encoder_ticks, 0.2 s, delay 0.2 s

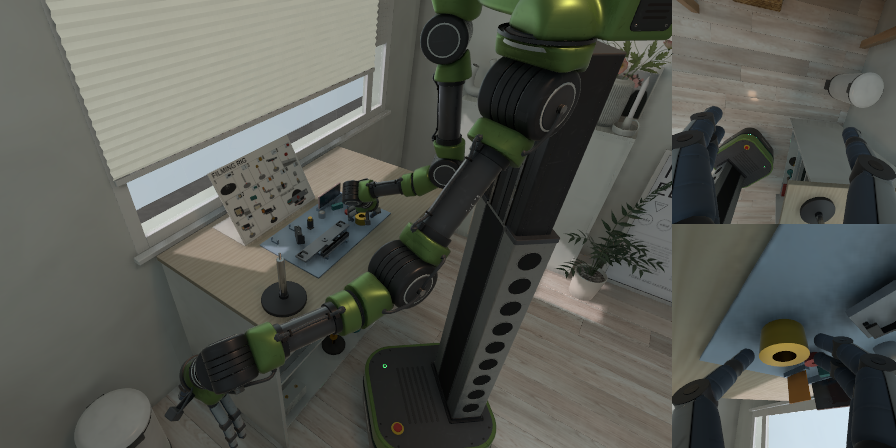R joints 26 -16 84 -42 -94 -11, 235 -446 839, 5 -52 -85, 100 6 2, 65, tips 0 -42 145, 12 41 146, -12 40 147. L joints 26 31 61 38 -70 109, 671 437 1020, 9 3 -100, 79 -61 6, 126, tips 0 75 145, 12 -74 147, -12 -74 147. Torso joints 823. Base. Camera 465 862 1803, -7 -79 -60, -100 9 1
2345,1868,3001,1574,976,1926,65,0,-42,145,12,41,146,-12,40,147,2346,2403,2743,2485,1246,3284,126,0,75,145,12,-74,147,-12,-74,147,823,0,0,2048

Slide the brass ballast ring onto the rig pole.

2343,1875,2977,1575,987,1938,60,0,-38,145,12,37,146,-12,36,147,2346,2402,2743,2485,1246,3284,126,0,75,145,12,-74,147,-12,-74,147,823,0,0,2048
